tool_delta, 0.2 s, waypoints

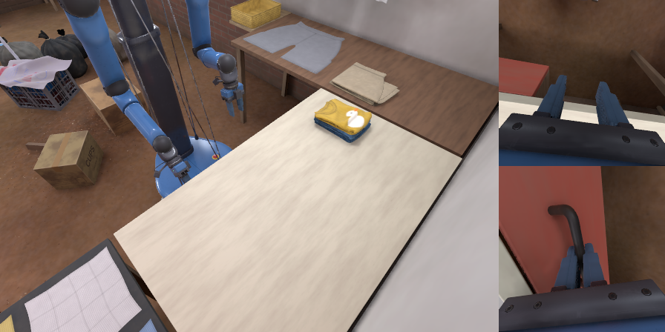R -270 913 604, 49 71 -51, -50 70 51, 12. L -76 755 931, 12 98 -12, 72 0 69, 46. Base. Camera 1566, -1 78 62, 100 2 0

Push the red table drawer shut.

R501501500500501501514 L500500500 B500500500
